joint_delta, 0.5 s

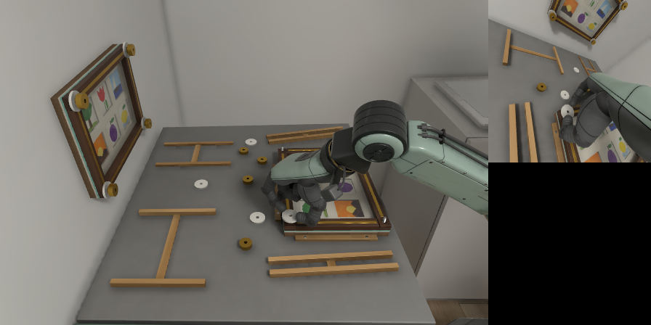R joints -30 18 100 -22 -87 33, 627 239 826, 2 0 -100, 99 -15 2, 13, tips 23 33 129, 24 77 131, 8 54 76, -14 52 67. Torso joints 583. Base. Camera 416 686 1306, 47 -66 -58, -83 -55 -4

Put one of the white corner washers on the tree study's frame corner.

R501499494501507502487t500504498i501494497m500500501r500500501 B500500500
